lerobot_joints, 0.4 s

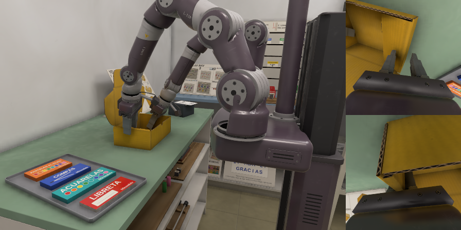R joints 7 -3 80 73 54 4 -61, 483 -226 823, 47 0 -88, -1 100 -1, 13. L joints -18 26 21 100 30 21 -6, 466 11 881, 18 -25 -95, -1 97 -26, 40. Torso joints 653. Base. Camera 33 815 1161, 30 -92 -24, -95 -32 2
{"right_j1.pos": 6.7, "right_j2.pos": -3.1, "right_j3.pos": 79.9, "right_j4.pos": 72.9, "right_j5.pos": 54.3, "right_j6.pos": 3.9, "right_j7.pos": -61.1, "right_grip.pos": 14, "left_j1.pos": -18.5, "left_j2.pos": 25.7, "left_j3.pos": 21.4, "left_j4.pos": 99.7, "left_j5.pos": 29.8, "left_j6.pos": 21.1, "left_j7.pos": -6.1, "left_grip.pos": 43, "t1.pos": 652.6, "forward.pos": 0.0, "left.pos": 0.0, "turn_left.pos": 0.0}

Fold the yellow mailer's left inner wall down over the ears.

{"right_j1.pos": 6.7, "right_j2.pos": -5.3, "right_j3.pos": 85.1, "right_j4.pos": 68.8, "right_j5.pos": 55.3, "right_j6.pos": 4.1, "right_j7.pos": -62.0, "right_grip.pos": 0, "left_j1.pos": -26.1, "left_j2.pos": 30.6, "left_j3.pos": 19.5, "left_j4.pos": 101.6, "left_j5.pos": -15.1, "left_j6.pos": 11.8, "left_j7.pos": 41.7, "left_grip.pos": 43, "t1.pos": 651.8, "forward.pos": -0.1, "left.pos": 0.0, "turn_left.pos": 0.0}
